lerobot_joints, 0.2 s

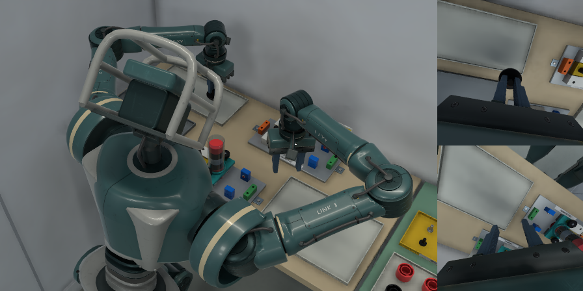R joints 110 32 -98 114 -73 87 28, 379 -88 163, -1 0 -100, -78 62 0, 49. L joints 97 54 -94 94 -87 91 -133, 492 296 116, 1 2 -100, 14 -99 -1, 15. Torso joints 369. Base. Camera -390 -606 1192, 49 49 -72, 71 -70 1
{"right_j1.pos": 110.1, "right_j2.pos": 32.3, "right_j3.pos": -97.8, "right_j4.pos": 113.5, "right_j5.pos": -72.9, "right_j6.pos": 86.5, "right_j7.pos": 27.9, "right_grip.pos": 45, "left_j1.pos": 97.1, "left_j2.pos": 54.1, "left_j3.pos": -94.4, "left_j4.pos": 93.8, "left_j5.pos": -86.7, "left_j6.pos": 91.3, "left_j7.pos": -132.6, "left_grip.pos": 13, "t1.pos": 369.4, "forward.pos": 0.0, "left.pos": 0.0, "turn_left.pos": 0.0}

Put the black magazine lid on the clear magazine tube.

{"right_j1.pos": 110.1, "right_j2.pos": 32.4, "right_j3.pos": -97.8, "right_j4.pos": 113.6, "right_j5.pos": -72.9, "right_j6.pos": 86.5, "right_j7.pos": 27.9, "right_grip.pos": 45, "left_j1.pos": 100.0, "left_j2.pos": 53.8, "left_j3.pos": -91.8, "left_j4.pos": 104.8, "left_j5.pos": -83.1, "left_j6.pos": 94.7, "left_j7.pos": -129.9, "left_grip.pos": 8, "t1.pos": 369.3, "forward.pos": 0.0, "left.pos": -0.1, "turn_left.pos": 0.0}
